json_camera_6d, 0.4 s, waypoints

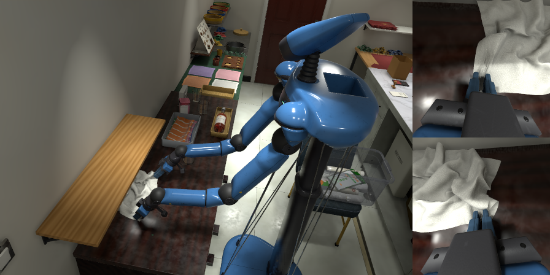R -286 216 1802, -67 62 40, -3 -57 82, 10. L -341 387 1552, -56 55 63, 38 -50 78, 14. Base. Camera 1247, 7 -82 -57
{"right": {"position": [-0.286, 0.216, 1.802], "rotation": [-0.740, -0.539, -0.403, -0.035, -0.567, 0.823], "gripper": 0.010}, "left": {"position": [-0.341, 0.387, 1.552], "rotation": [-0.739, -0.669, -0.073, 0.379, -0.503, 0.777], "gripper": 0.014}, "base": [0.000, 0.000, 0.000]}

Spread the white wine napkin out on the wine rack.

{"right": {"position": [-0.286, 0.222, 1.804], "rotation": [-0.745, -0.536, -0.397, -0.035, -0.562, 0.826], "gripper": 0.005}, "left": {"position": [-0.342, 0.390, 1.557], "rotation": [-0.739, -0.671, -0.064, 0.391, -0.503, 0.771], "gripper": 0.004}, "base": [0.000, -0.001, 0.000]}
